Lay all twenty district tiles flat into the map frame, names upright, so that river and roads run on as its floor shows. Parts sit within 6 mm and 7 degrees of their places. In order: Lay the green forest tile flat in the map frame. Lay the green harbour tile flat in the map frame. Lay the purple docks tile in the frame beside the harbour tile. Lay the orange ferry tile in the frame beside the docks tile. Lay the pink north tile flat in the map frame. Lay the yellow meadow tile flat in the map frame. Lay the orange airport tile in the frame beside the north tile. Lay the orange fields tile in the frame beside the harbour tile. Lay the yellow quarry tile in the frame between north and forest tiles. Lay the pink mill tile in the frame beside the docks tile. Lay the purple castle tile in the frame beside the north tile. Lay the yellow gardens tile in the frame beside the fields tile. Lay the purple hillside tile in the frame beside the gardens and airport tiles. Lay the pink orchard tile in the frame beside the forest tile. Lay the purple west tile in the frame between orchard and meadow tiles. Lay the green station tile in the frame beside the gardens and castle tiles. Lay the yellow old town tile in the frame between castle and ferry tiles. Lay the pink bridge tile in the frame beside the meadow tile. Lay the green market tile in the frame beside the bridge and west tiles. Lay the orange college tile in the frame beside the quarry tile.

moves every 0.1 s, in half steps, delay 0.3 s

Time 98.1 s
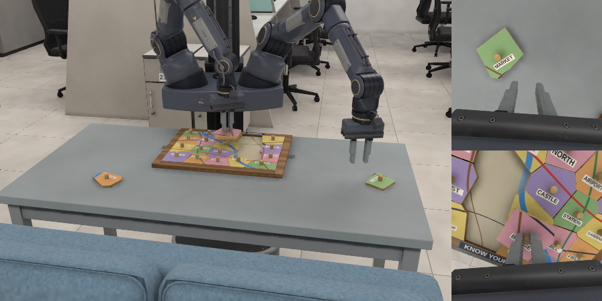C524 R504653635499600500408499461012e465529647 L600655568499600500400499492029e579556631

R529526514500488500500 L521514487498496500500
R510516507 L510508495
R500506502500498498500 L500502500
hold
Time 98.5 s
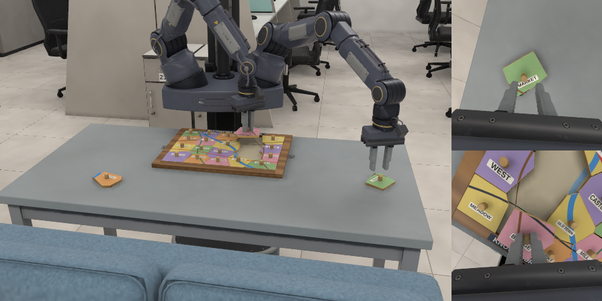C524 R518657641499600500415499448012e476534647 L610658562499600500401499487029e582567628

hold
R498498502
hold
R496498502 L496496502
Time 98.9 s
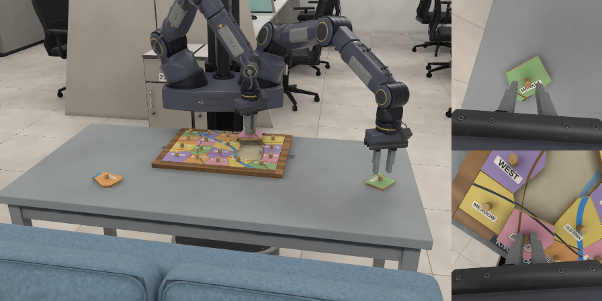C524 R518659641500600500416500446012e476534647 L611659562500600500401500486029e582568628

hold
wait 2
R498504502 L496506502
R498510500500498500500 L496516502
R498514500 L496522502
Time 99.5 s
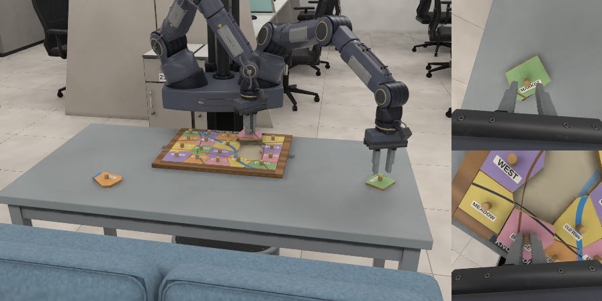C524 R518659641500600500416500446012e476534647 L610659562500600500401500486029e582568628

R498516502 L498522502
R498516506 L498516502
R498512506 L498512502
hold
